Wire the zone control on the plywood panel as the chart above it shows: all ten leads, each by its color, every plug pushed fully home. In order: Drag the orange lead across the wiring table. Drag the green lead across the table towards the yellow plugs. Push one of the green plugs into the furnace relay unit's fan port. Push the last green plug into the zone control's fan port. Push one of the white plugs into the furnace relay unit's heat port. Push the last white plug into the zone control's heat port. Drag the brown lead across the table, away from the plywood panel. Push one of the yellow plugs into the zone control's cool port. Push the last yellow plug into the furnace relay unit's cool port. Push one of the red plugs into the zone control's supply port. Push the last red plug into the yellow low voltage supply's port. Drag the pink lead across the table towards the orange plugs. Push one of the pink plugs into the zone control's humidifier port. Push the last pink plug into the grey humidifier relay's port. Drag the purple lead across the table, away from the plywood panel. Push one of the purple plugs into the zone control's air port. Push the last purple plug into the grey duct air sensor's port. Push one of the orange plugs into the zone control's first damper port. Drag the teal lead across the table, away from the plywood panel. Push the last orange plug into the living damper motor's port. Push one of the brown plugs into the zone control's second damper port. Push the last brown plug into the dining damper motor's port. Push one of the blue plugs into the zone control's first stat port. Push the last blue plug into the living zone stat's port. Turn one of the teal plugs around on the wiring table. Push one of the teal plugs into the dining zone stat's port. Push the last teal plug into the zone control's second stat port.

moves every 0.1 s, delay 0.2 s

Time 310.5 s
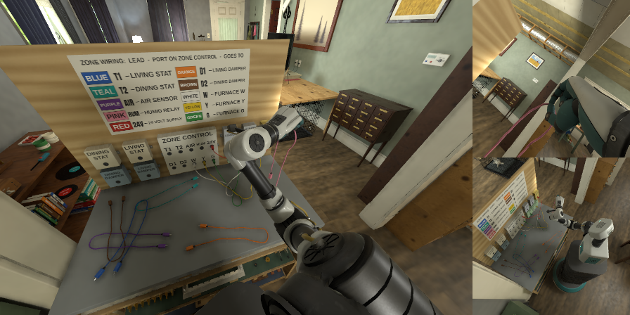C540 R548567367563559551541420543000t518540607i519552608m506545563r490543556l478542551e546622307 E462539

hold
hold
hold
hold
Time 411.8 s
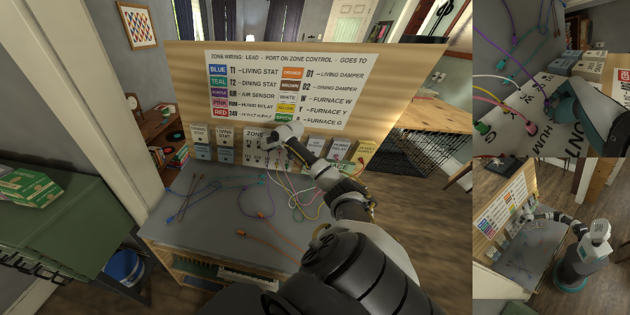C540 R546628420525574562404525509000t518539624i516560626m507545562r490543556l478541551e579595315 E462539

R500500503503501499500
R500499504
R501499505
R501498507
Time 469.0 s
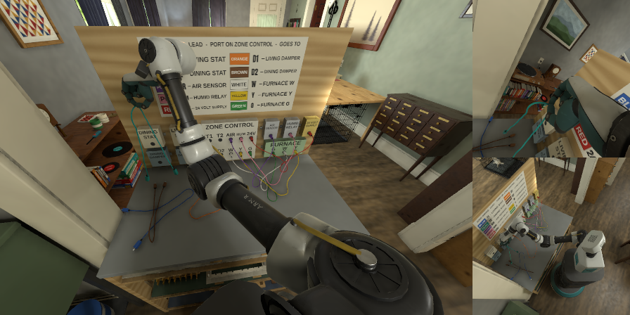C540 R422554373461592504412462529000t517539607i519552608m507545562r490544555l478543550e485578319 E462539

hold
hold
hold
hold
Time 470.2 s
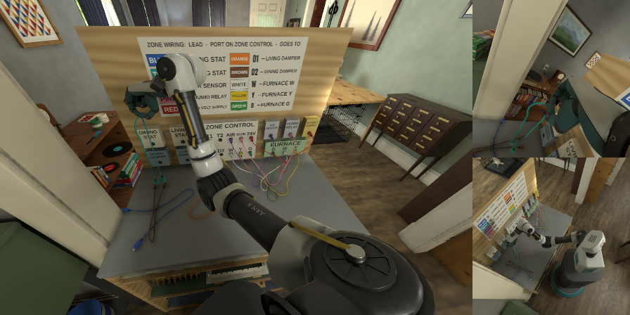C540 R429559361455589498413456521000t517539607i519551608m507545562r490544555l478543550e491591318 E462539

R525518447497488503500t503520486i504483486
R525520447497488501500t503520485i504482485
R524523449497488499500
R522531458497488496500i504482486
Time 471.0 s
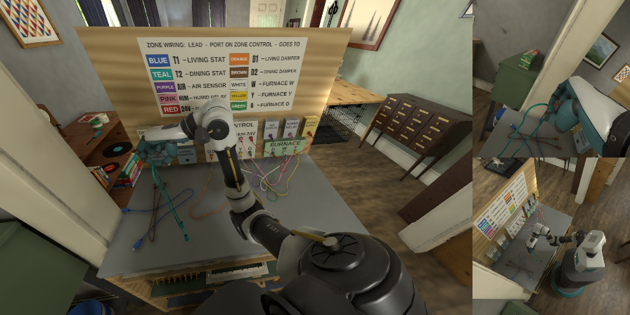C540 R447577326457588480410456499000t517540607i519551608m507545563r490544555l478543550e513616311 E462539

R540541503502496485500
R541539503502496485500t502517489i503485489m500500499
R541539504502497485500t501512492i502489492
R541539504502497485500t501510494i502491494
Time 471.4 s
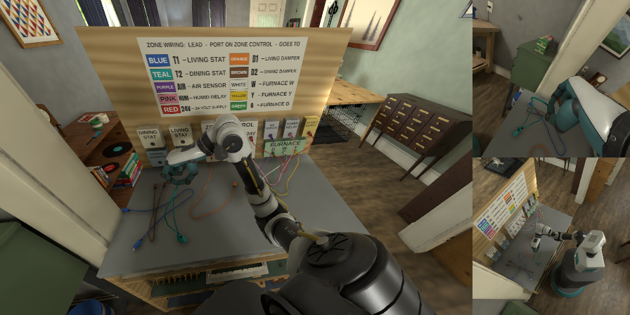C540 R461595326474594478404472493000t517540607i519551608m507545563r490544555l478543550e534620311 E462539

R541538504502497485500t501511493
R542538505502498485500
R542538505502498485500
R542538505501498486500
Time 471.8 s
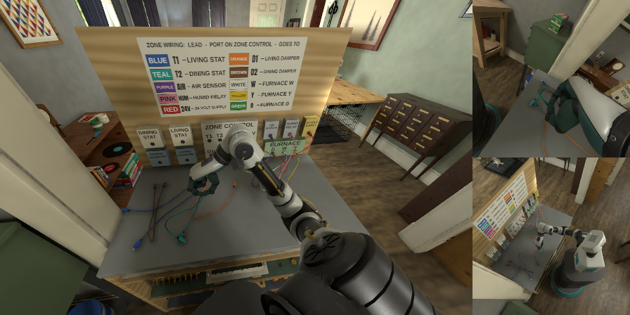C540 R477610327494598480401491488000t517539608i519551608m507545562r490544555l478543550e554617310 E462539

R542539505501498486500
R541538505501499487500
R541539505501499487500
R542539505501499488500
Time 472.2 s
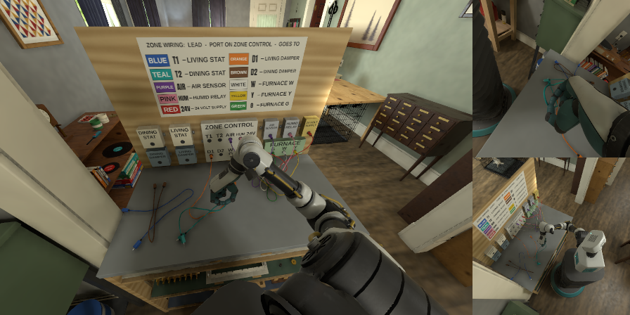C540 R494625330512597481402510486000t517539608i519551608m507545562r490544555l478543550e572611307 E462539

R542539506500499488500
R542538506500500488500
R543538506499501488500
R544537506497503489500t502513492i503489492m500500501
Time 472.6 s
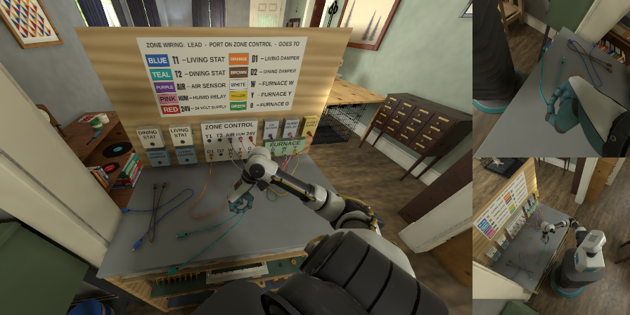C540 R511640332528594482405525484000t517539608i519551608m507545562r490544555l478543550e584605302 E462539

R543535506496504490500t502515491i503487491
R536533504496504492500t501511493i502491494
R526529503497503494500t502513492i503489493
R514524501t501512492m500500499
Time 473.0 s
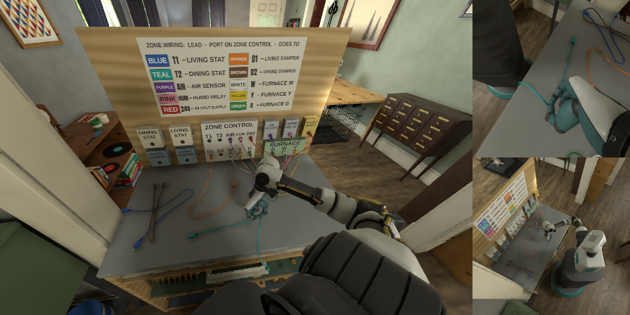C540 R529655334541588477409539486000t517539608i519551608m507545563r490544555l478543550e590600299 E462539

R505517500i502490493
R500509499
Rt501511493m499500500
Rt501511493
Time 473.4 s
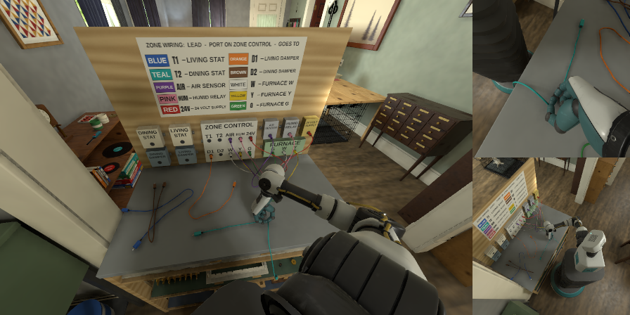C540 R536665335545585474410543487000t517539608i519551608m507545562r490544555l478543550e589605295 E462539

hold
hold
hold
hold
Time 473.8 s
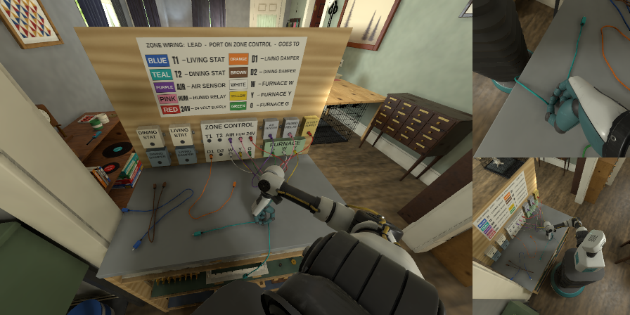C540 R536666335545586474411543487000t518539608i520551608m506545562r490544555l478543550e589606294 E462539

R498500500
hold
hold
hold
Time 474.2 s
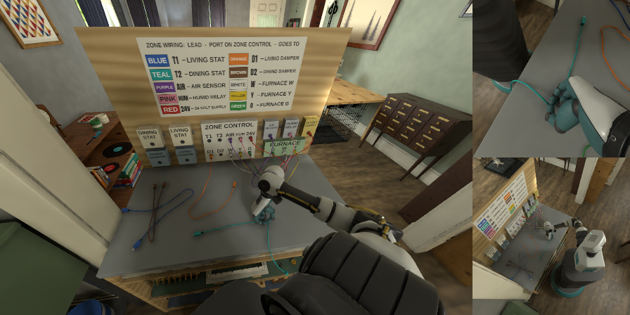C540 R536666335545586474411543487000t518539608i520551608m506545562r490544555l478543550e589606294 E462539

hold
hold
hold
R498500501t501510494i501492494m500500501r500499501l501499501
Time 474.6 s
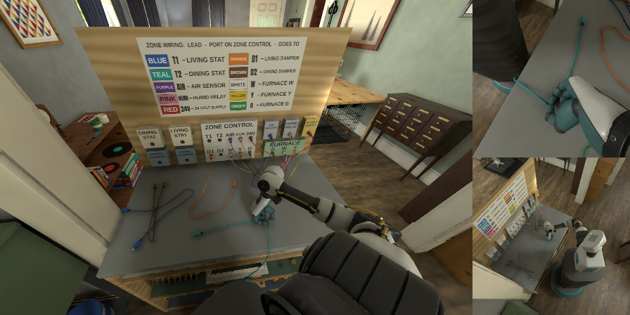C540 R536666335545586474411543487000t518539608i520551608m506545562r490544555l478543550e588607294 E462539

R497501501t500501498i500501497m500499505r500500503l501498503
R497501501t499489498i497514499m500498508r500499506l501498506
Rt499483499i497519500m500497509r500498506
R499496500t499485500i497517501m500498505l500499503
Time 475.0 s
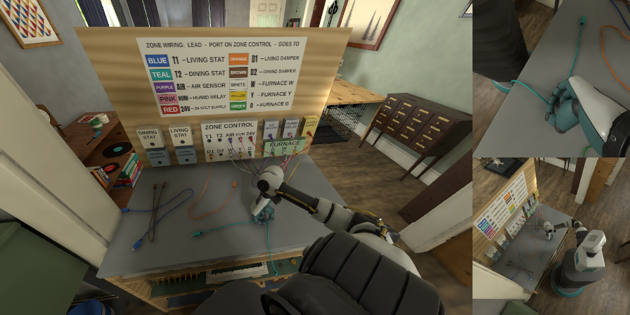C540 R536667335545586474410543487000t518539607i520552608m506545564r490543557l478541552e587608294 E462539

R498492500500500501500i498511500m500500503r500500502l500500502
R496485501t500497500i499508500m500501502r500500502l500500502
R494478503i500502500
R492467504i500499500r500500502l500500501
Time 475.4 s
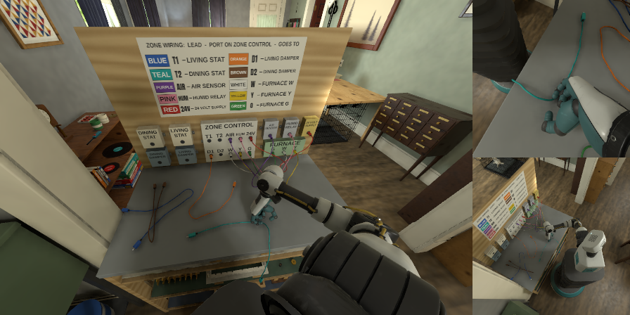C540 R535666336544586474410542487018t517523606i517571607m506542572r490541563l478540557e587607295 E462539

R491461504i500498500r500500502l500500501
R493470503r500499501
R496485501r500499501
Rl501499501
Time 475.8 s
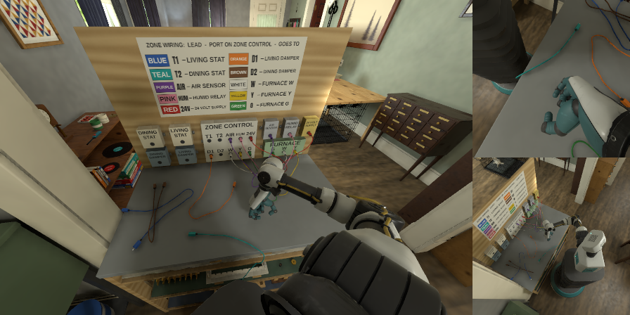C540 R533655337544586474410542487021t517522606i517573607m506543574r490541565l478540559e590600300 E462539

hold
hold
hold
hold
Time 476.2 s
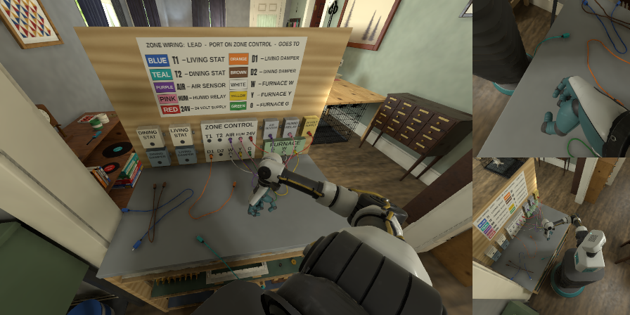C540 R532652337544586474410542487021t517522606i517572607m506543574r490540566l479539560e591597301 E462539

hold
hold
hold
hold
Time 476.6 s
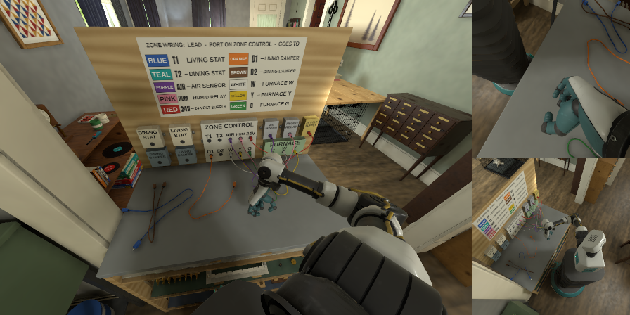C540 R532652337544586474410542487021t517522606i517572607m506543574r490540566l479539560e591597301 E462539

hold
hold
hold
hold
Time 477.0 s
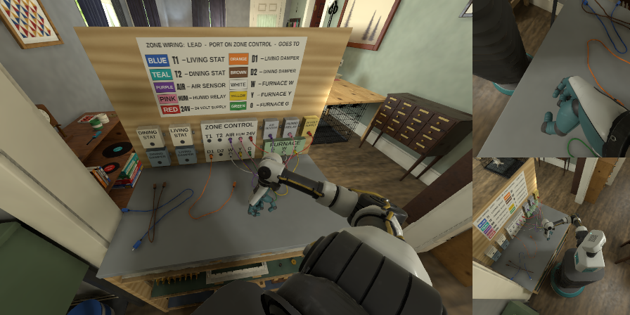C540 R532652337544586474410542487021t517522606i517572607m506543574r490540566l479539560e591597301 E462539

E504505
E518526
E539557
E559587
E568601
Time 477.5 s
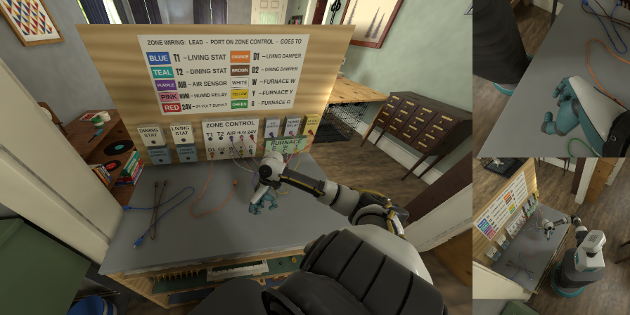C542 R534651337543586473410542489021t517522606i517572607m506543574r490540566l479539560e592597300 E463540

E563594
E544565
hold
hold
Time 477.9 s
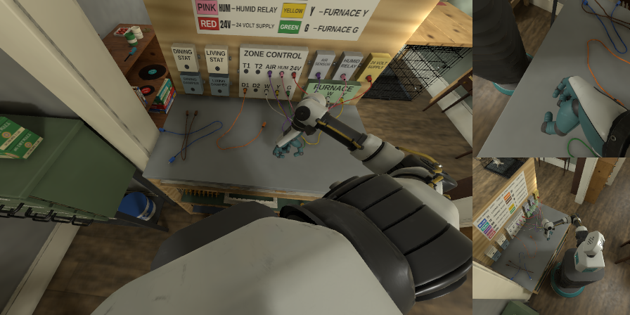C563 R561643330535586463410542512021t517522606i517572607m506543574r490540566l479539560e607588279 E478562

hold
hold
hold
hold
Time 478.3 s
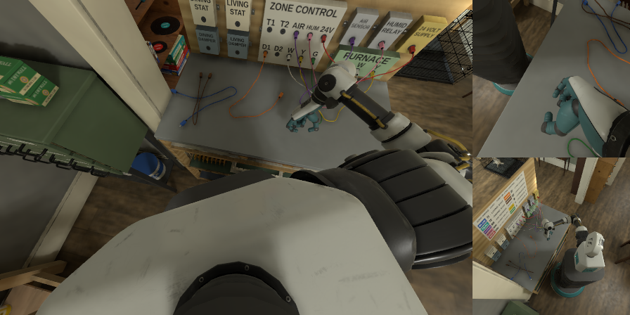C570 R569641326532586460411542519021t517522606i517572607m506543574r490540566l479539560e611586273 E482569

hold
B495503500
B484509500
B471517500
B459524500
B451528500
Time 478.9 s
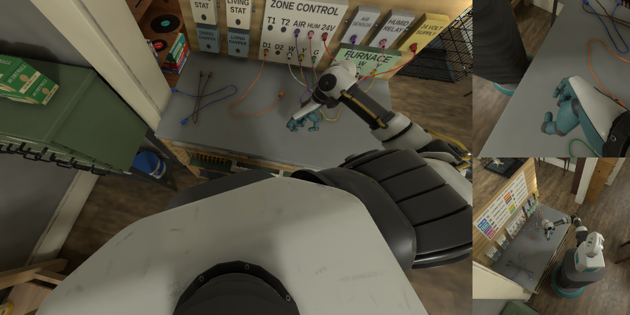C570 R569642325532586460411542519021t517522606i517572607m506543574r490540566l479539560e611586270 E483569

B447530500
B449530500
R501500503500500500500 B454527500
B463522500
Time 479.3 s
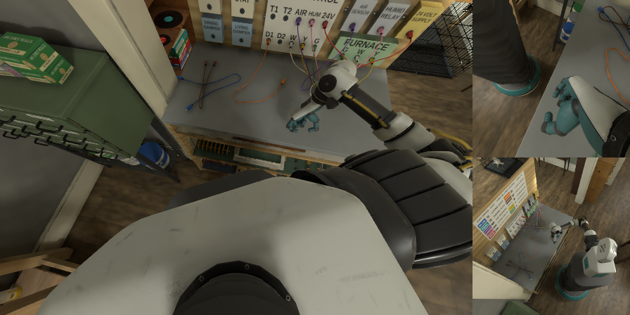C570 R569641326532586460411542519021t517522606i517572607m506543574r490540566l479539560e612585273 E483569

B474515500
B488507500
hold
hold
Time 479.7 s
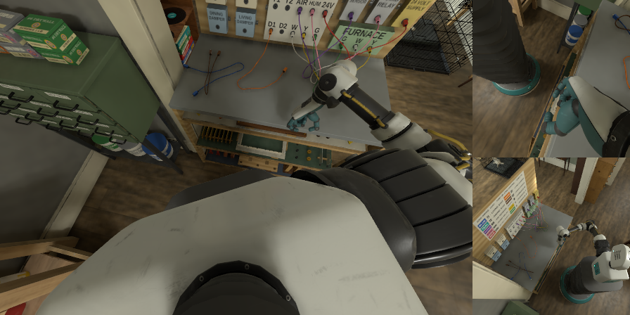C570 R570641328532586461411542520021t517522606i517572607m506543574r490540566l479539560e612586275 E483569

R498500502
hold
R497497496
hold
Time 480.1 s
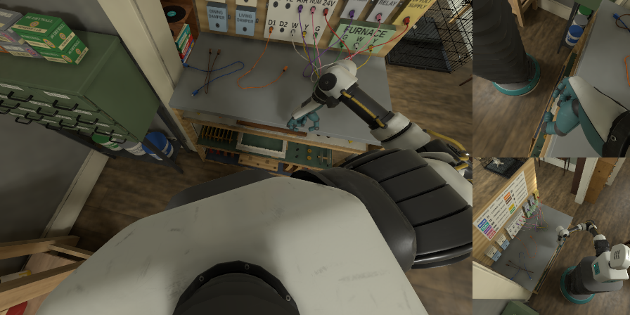C570 R569641326532586460411542519021t517522606i517572607m506543574r490540566l479539560e611586272 E483569

hold
hold
hold
hold
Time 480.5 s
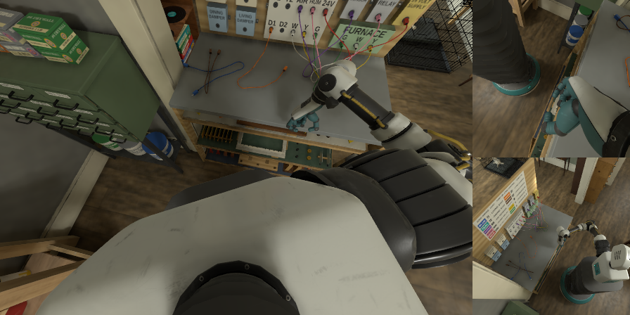C570 R569641326532586461411542519021t517522606i517572607m506543574r490540566l479539560e611586273 E483569

hold
B500500498
B500500491
B500500480
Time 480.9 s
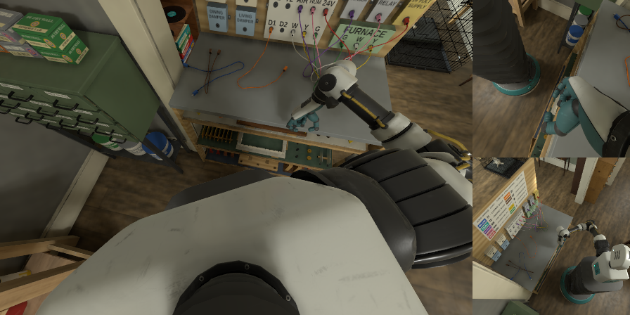C570 R569641326532586460411542519021t517522606i517572607m506543574r490540566l479539560e611586272 E483569

B500500469
B500500459
B500500448
B500500439
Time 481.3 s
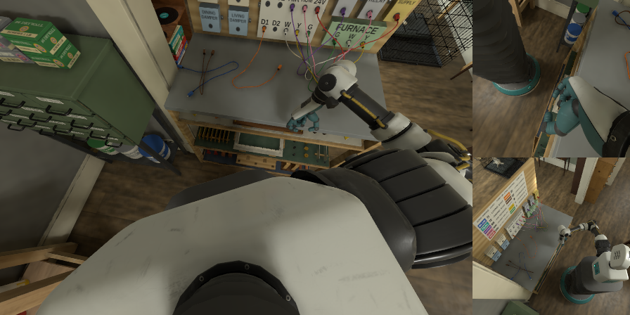C570 R569641326532586460411542519021t517522606i517572607m506543574r490540566l479539560e611586272 E483569

B500500431
B500500426
B500500420
B500500418
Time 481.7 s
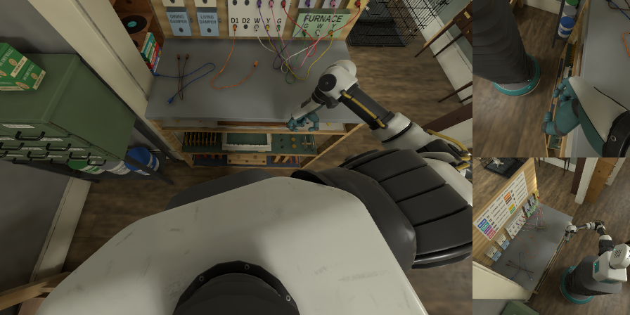C570 R569641326532586460411542519021t517522606i517572607m506543574r490540566l479539560e611586272 E483569

B500500417
B500500416
B500500418
B500500421
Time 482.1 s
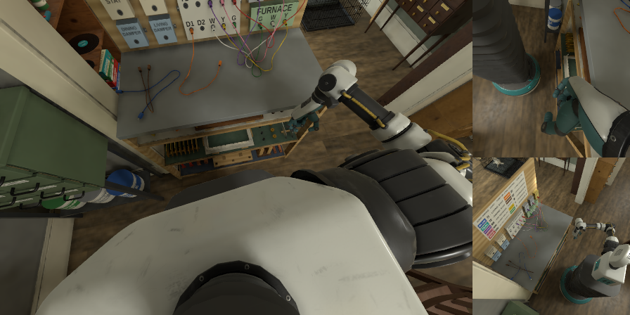C570 R569641326532586460411542519021t517522606i517572607m506543574r490540566l479539560e611586272 E483569

B500500426
B500500433
B500500442
B500500451
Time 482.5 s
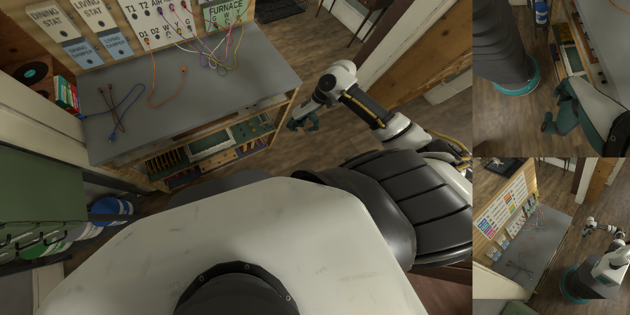C570 R569641326532586460411542519021t517522606i517572607m506543574r490540566l479539560e611586273 E483569

B500500461
B500500471
B500500483
hold
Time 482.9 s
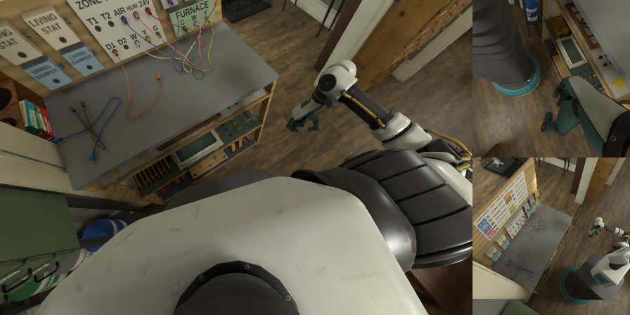C570 R569641326532586460411542519021t517522606i517572607m506543574r490540566l479539560e611586273 E483569

hold
hold
hold
hold
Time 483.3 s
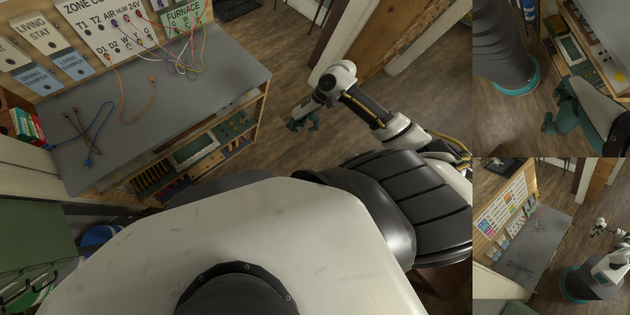C570 R569641326532586460411542519021t517522606i517572607m506543574r490540566l479539560e611586273 E483569

hold
R499500500
R499504500e501503500
R499508500e502506501
R499514499e503510502
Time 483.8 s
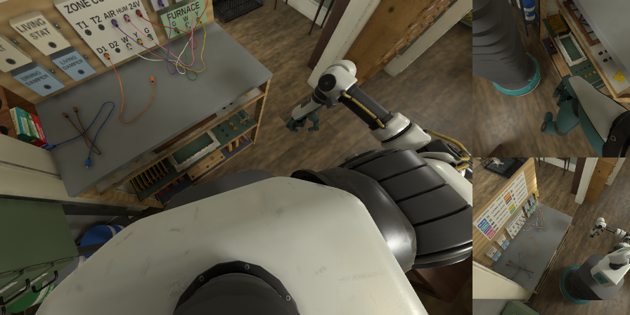C570 R569641326532586460411542519021t517522606i517572607m506543574r490540566l479539560e611586273 E483569

R499517500e504512502
R499522500e503517502
R499526500e501522501
R498526500e501521501
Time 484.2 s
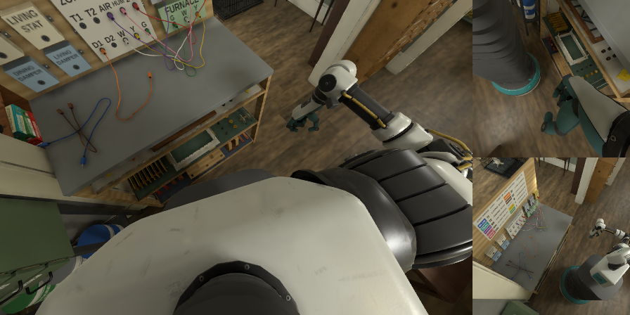C571 R569641325532586460411542519021t517522606i517572607m506543574r490540566l479539560e612585272 E483569

R499524500e503518502
R499522500e504514503
R499520500e506510504
R499520500e506509505
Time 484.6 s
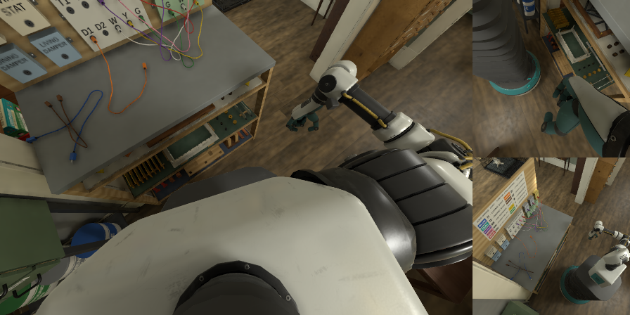C572 R570643323532586460411542519021t517522606i517572607m506543574r490540566l479539560e613584270 E483569

R499521499e505510505
R499520499499500500500e505508505
R499520499e506506506
R499521500e507502508
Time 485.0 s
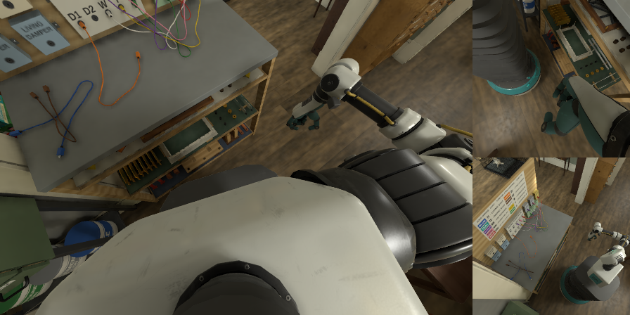C573 R571642321532586460412542519021t517522606i517572607m506543574r490540566l479539560e615579269 E483569

R500523500e507498510
R500524500e506498510
R499524500e504501510
R498525499499500500500e502508509
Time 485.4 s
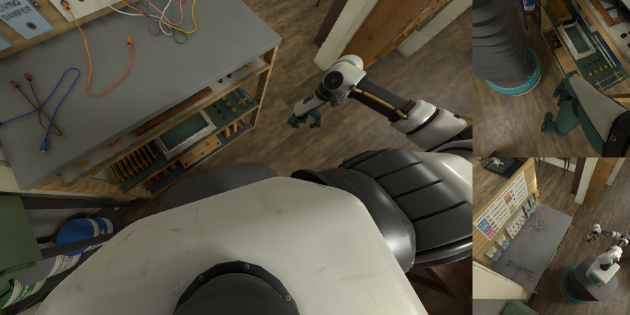C575 R572641317533585459412543519021t517522606i517572607m506543574r490540566l479539560e619571268 E483569

R499528498498500499500e500520506
R499529497497500499500e499522506
R500531497497500499500e499525506
R500532497497500499500e499525506
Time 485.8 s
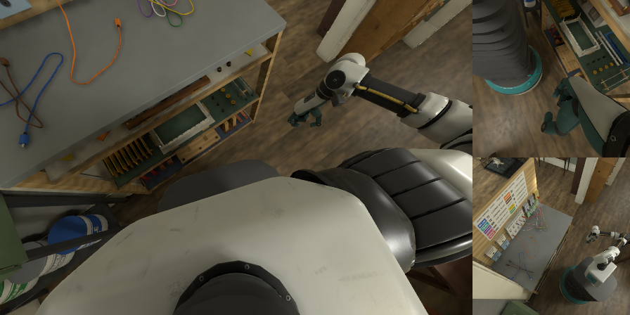C576 R573641312533584458412544518021t517522606i517572607m506543574r490540566l479539560e621564267 E483569

R500535496497500499500e497535502
R500534495496500499500e497536501
R501532495496500499500e498530503
R501530495497500498500e499522507
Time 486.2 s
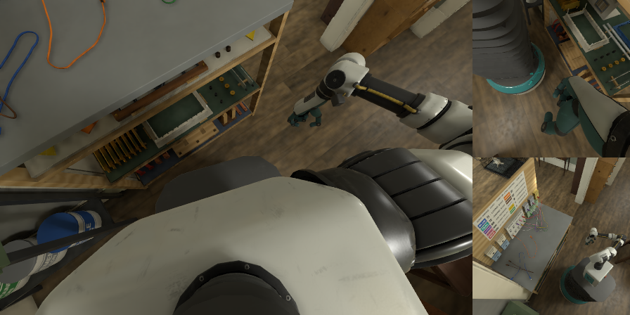C579 R575643306534582454412545516021t517522606i517572607m506543574r490540566l479539560e622563264 E483569

R501531495497500498500e499524506
R501533495496500498500e498531504
R501535494496500499500e498532504
R501535494496500499500e498532504
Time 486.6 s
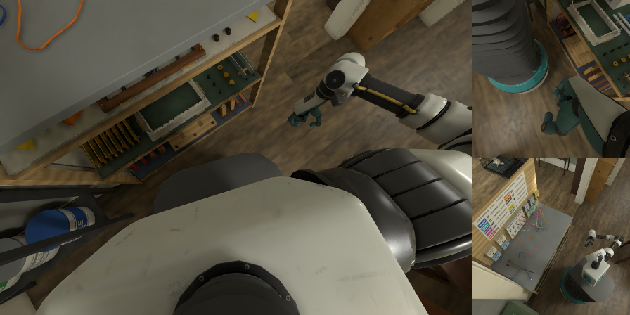C581 R578644299535579450413548514021t517522606i517572607m506543574r490540566l479539560e623562260 E483569

R501531494496500499500e499521509
R501526494497500499500e501496523
R501519495497500499500e499473536
R500511497e498478527
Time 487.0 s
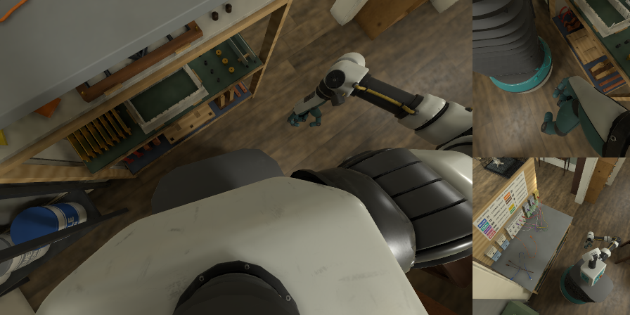C583 R580645291536576446414550512021t517522606i517572607m506543574r490540566l479539560e624562256 E483569

Re498494510
hold
hold
hold
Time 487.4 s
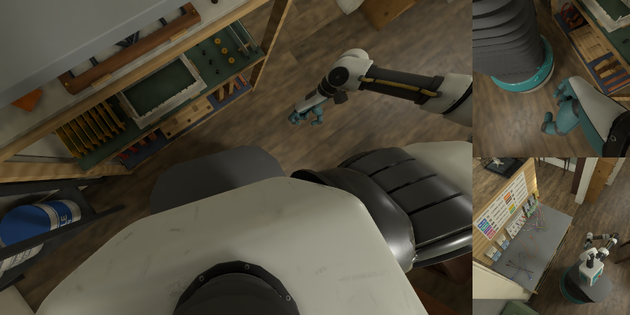C584 R581643287536574444414550511021t517522606i517572607m506543574r490540566l479539560e625548262 E483569

hold
hold
Rt500499502i500501503
Rt500494510i498508512
Rt502482517i498521517
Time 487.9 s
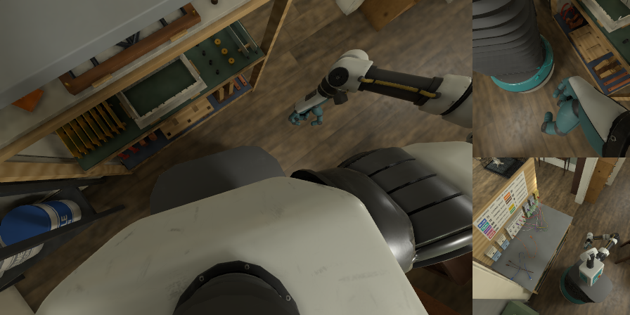C584 R581644287536575444414550511021t517522606i517572607m506543574r490540566l479539560e625549262 E483569

Rt500473514i499528511
Rt498475506i501521503
Rt498484500i501511499
Rt498493499
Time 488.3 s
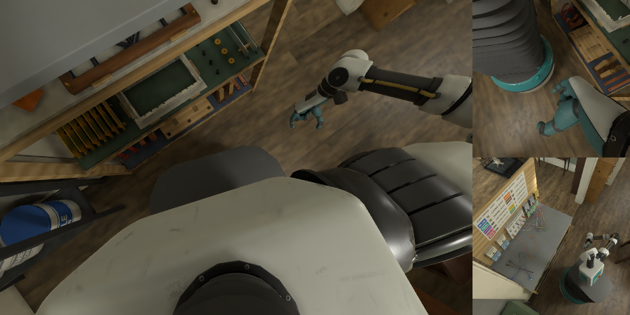C584 R581644287536575444414550511057t518499624i514599624m506543574r490540566l479539560e625549262 E483569

hold
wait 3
R497504495502495503500t500510501i500490502
R494509492504490506500t500516501i500482502
R492512490505487509500t500514501i500484501
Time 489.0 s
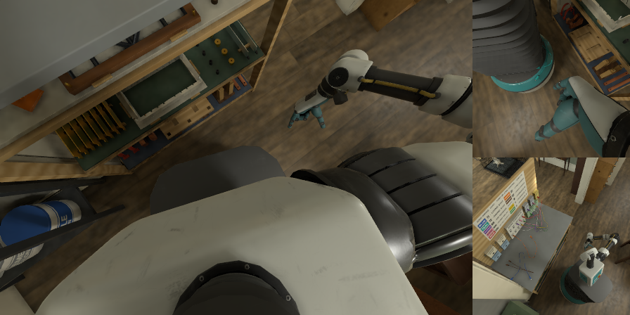C584 R581644287536574444414550511071t515488623i515606623m506543574r490540566l479539560e625549261 E483569

R493512490505486509500t500512500i500488500
R493513490504486509500t500513500i500489500
R492513490504486509500t500513500i500488500
R492513490504486509500t500511500i500488500
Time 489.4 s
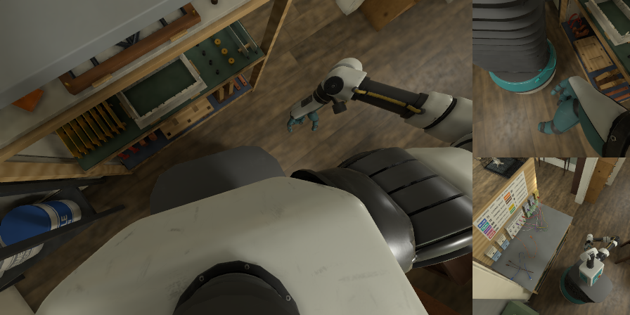C584 R579648284536581454409541501045t515505625i515587625m506543574r490540566l479539560e625558255 E483569

R493513490505486509500t500509500i500495500
R493513490505486509500t500507500i500495500
R493513490505486509500t500501499i500494499
R493513490504486509500t501512497i502482496m500500498r500500498l500500498
